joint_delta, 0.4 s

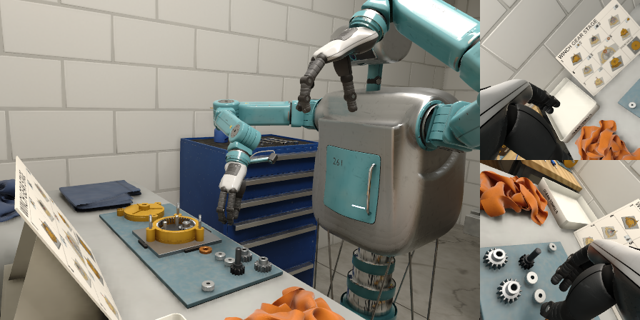R joints 97 38 -100 117 55 -55 52, 482 -60 917, 1 0 -100, 78 63 0, 28, tips 15 26 125, 22 68 125, 4 69 126. L joints 113 48 -55 116 83 -112 62, 446 220 1213, 0 0 -100, -100 0 0, 96, tips 15 12 123, 21 -106 124, 4 -106 125. Torso joints 271. Base. Camera 903 709 1226, -49 -85 -18, -87 49 4

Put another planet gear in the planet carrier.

R439435489482423497539501t500500500i500500500m500500500 L500501500501500500500500 B500500500
